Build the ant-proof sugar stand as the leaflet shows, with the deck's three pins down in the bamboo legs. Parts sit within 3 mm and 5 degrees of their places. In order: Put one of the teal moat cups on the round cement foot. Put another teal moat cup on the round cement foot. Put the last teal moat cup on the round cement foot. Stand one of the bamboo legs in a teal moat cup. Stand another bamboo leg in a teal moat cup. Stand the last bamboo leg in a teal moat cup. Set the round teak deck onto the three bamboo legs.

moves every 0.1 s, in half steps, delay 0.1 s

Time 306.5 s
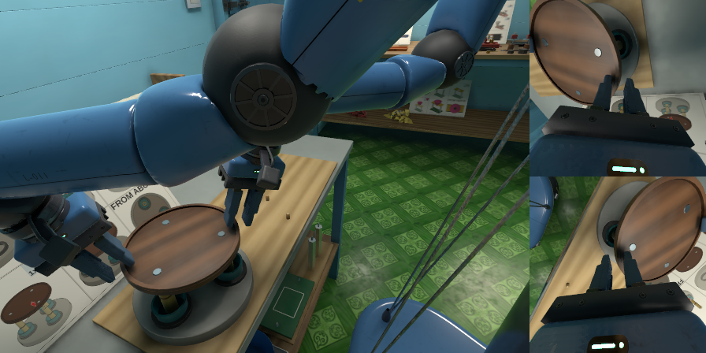C531 R484585355466594492413465465024e578530390 L440585332526594524422535447024e502514311

R555458502495500511500 L478458465501500511500
R562460501495500511500 L476460459501500513500
R557468502496500509500 L477466461501500511500
R549476502496500507500 L478476465500500508500
R534484503497500505500 L481484477500500506500
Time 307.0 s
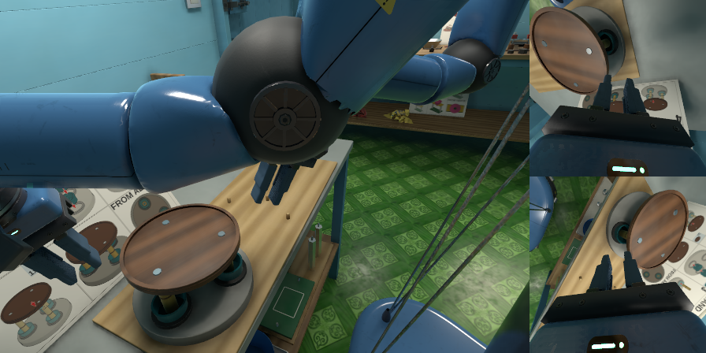C531 R498574356457590488417456466024e595535396 L434575323516595525419527448024e504515306

R518492501499500504500 L487492486
R508498500 L495498495499500502500
hold
L500500500
hold
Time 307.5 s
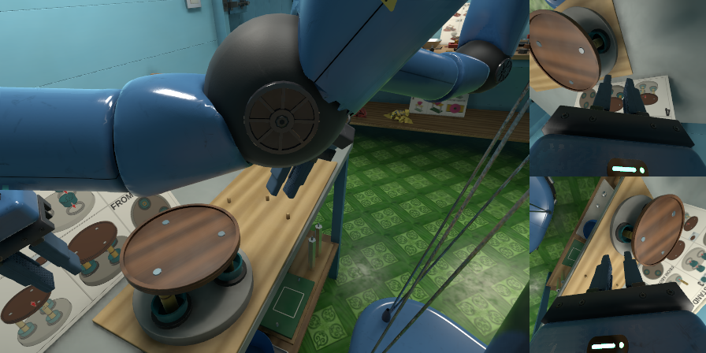C531 R503572356455588487418453467024e601536398 L431573319513596525418525448024e503515305

hold
hold
hold
hold
hold
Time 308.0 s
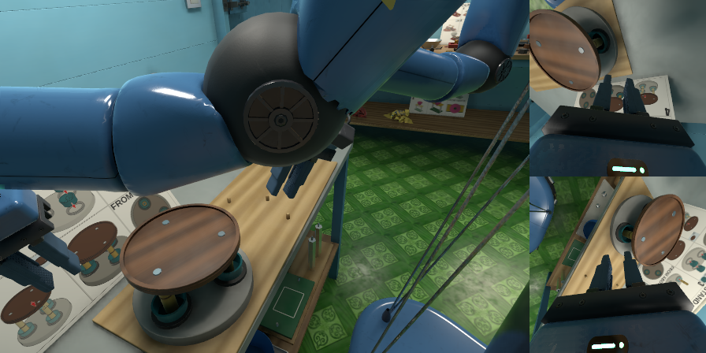C531 R503572356455588487418453467024e601536398 L431572319513596525418524448024e503515305

hold
hold
hold
hold
hold
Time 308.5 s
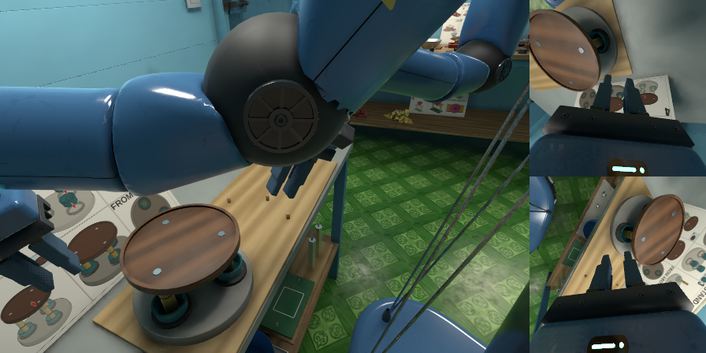C531 R503572356455588487418453467024e601536398 L431572319513596525418524448024e503515305

done
